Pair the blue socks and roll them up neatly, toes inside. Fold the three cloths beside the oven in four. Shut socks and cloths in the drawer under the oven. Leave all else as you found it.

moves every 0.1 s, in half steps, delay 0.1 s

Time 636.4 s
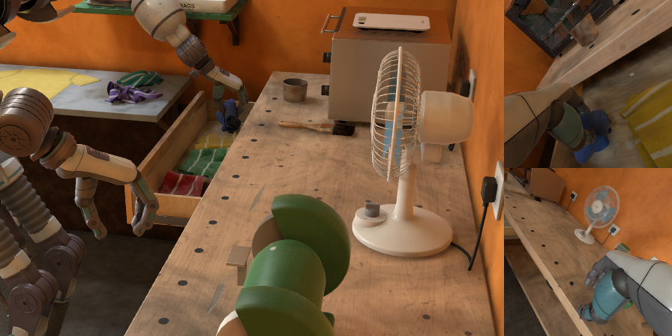C524 R442645526509600502597491524043t521526653i530590655m506590655e302574522 L483706834504599514401506490018t522460652i530422654m506422654e377576858

L516514501501500494500
L516514503501500494500
L516514503
L516514501500500496500
L514514501500500496500
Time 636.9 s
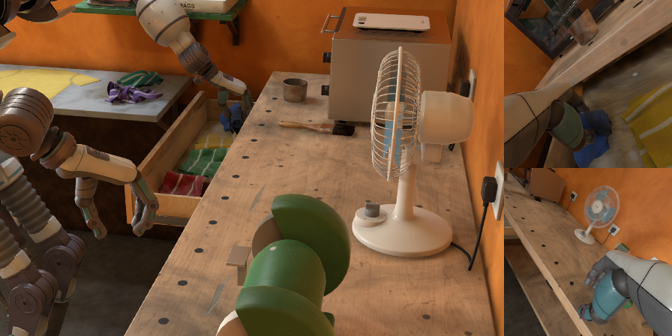C524 R442645526509600502597491524043t521526653i530590655m506590655e302574522 L488710834509598515401511490018t522460652i530422654m506422654e382578858

L512512501500500496500
L512510501502500496500
L510510503502500496500
L506506501
hold
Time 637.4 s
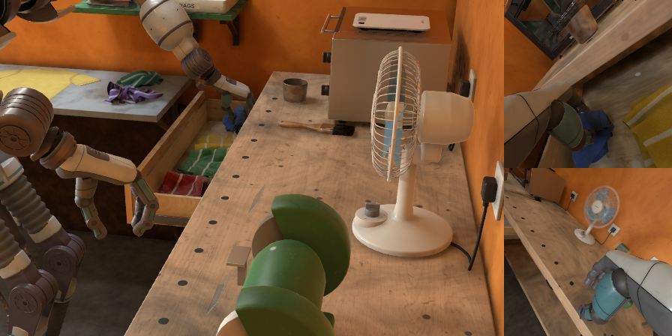C524 R442645526509600502597491524043t521526653i530590655m506590655e302574522 L491712835512598515401514490018t522460652i530422654m506422654e386580857

L500500500
hold
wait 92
L498500500500500502500
L496498498498500504500t500499500i500501500m500500499
L494496499498500504500t500504501i500497501m500497500
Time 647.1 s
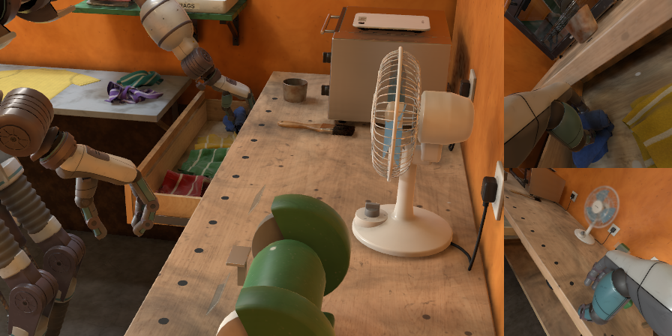C524 R442645526509600502597491524043t521526653i530590655m506590655e302574522 L491712835511598515401513490018t522460652i530422654m506422654e385580857

L494496501500500504500t500505501
L494498501500500504500t500509500i500494500m500494500
L494498499498500504500t500504500i500498500m500498500
L494496499498500504500t500506500i500497500m500496500
L496496500500500504500t500502500m500498500
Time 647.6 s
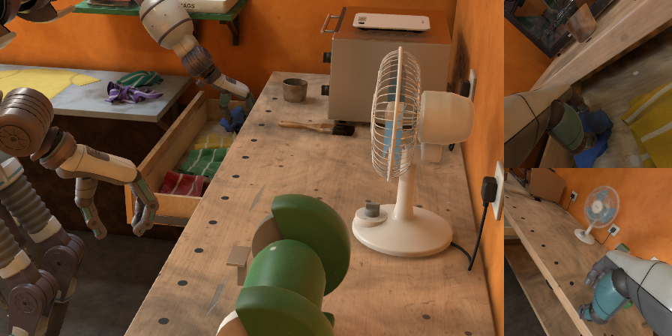C524 R442645526509600502597491524043t521526653i530590655m506590655e302574522 L489711834507599514401509490032t521468653i530416655m506416654e384579857

L496498500500500504500t500505500i500495500m500495500
L494498501500500504500t500501500i500498500m500499500
L494498501500500504500t500504500i500496500m500496500
L496498498500500504500t500502500i500499500m500499500
L496498498498500504500t500505500i500496500m500496500
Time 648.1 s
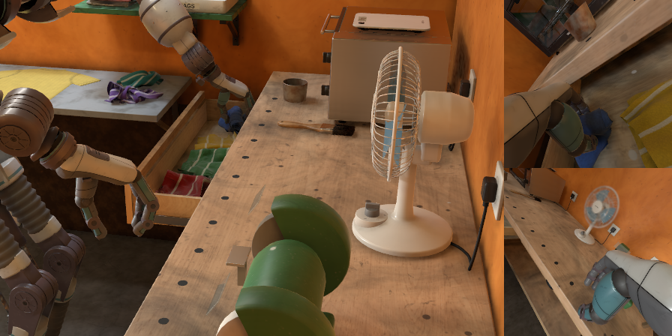C524 R442645526509600502597491524043t521526653i530590655m506590655e302574522 L487711834504599515401505490042t521473653i530411655m506411654e383578857

L496496500t500501500i500499500m500499500
L496496500500500504500t500504500i500496500m500496500
L494498499t500501500i500499500m500498500
L496498498500500504500t500504500i500496500m500496500
L496496500t500501500i500499500m500499500
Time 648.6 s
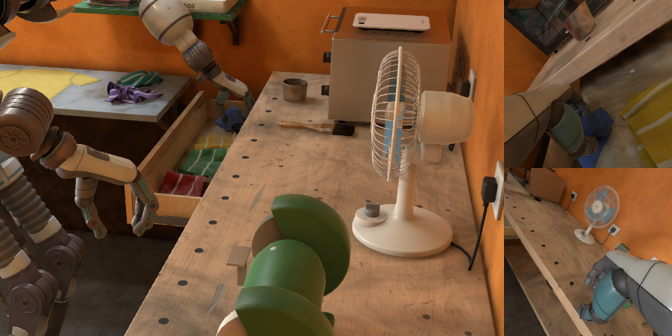C524 R442645526509600502597491524043t521526653i530590655m506590655e302574522 L486710834500599514401501490050t521477653i530407655m506406654e382578858

L496496500498498504500t500504500i500496500m500496500
L496496500t500502500i500499500m500499500
L496496500500500504500t500505500i500496500m500496500
L496498500t500501500i500499500m500499500
L496498498498500504500t500504500i500496500m500496500
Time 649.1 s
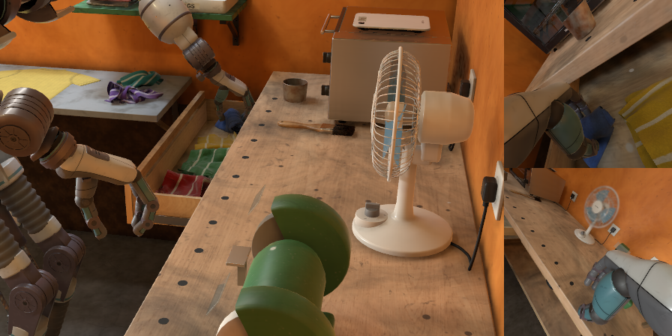C524 R442645526509600502597491524043t521526653i530590655m506590655e302574522 L485709834497599514401498489058t521481653i530403655m505403655e381577858

L496496498t501504500i500496500m500496500
L496488500
L496480498
L496474496t500501500e478498506
L496470494
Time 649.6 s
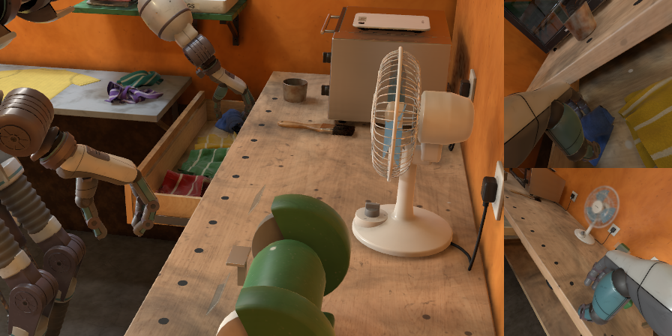C524 R442645526509600502597491524043t521526653i530590655m506590655e302574523 L483706834495599513401497489066t522485653i530399655m505398655e378576858

L493464493
L491460489
L491460487
L491462487
L493464489
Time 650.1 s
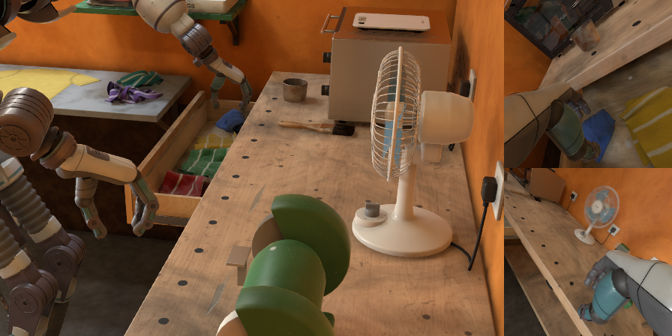C524 R442645526509600502597491524043t521526653i530590655m506590655e302575523 L481696831495599513401497489067t522486653i530399655m505398655e371573859

L491468489
L493474491
L495480492
hold
L500498498
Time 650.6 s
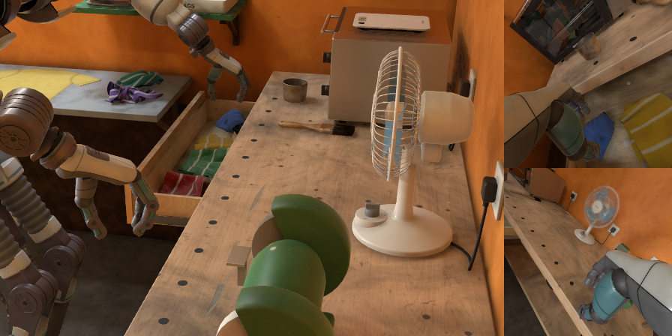C524 R442645526509600502597491524043t521526653i530590655m506590655e302575523 L479688828495599513401497489067t522486653i530399655m505398655e367572859

hold
L500500500
L500498500t500498500i500502500m500502500
L496492496t500496500m500501500
L491484491t500492500i500504500m500502500
L487478489t500498500i500502500m500503500e480502500
